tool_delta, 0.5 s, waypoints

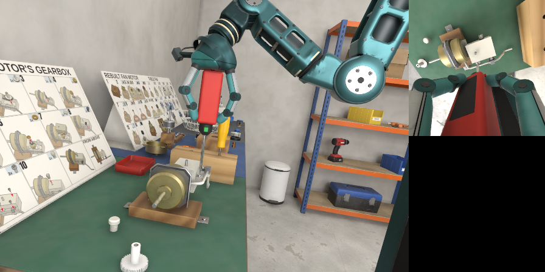R 14 68 564, 0 100 -4, 85 2 52, 39, tips 0 -29 151, 21 12 151, -27 16 152. Camera 1077, 3 20 98, 99 -13 0

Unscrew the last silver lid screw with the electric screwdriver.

R499500514500500500485t500529485i469482479m536481479
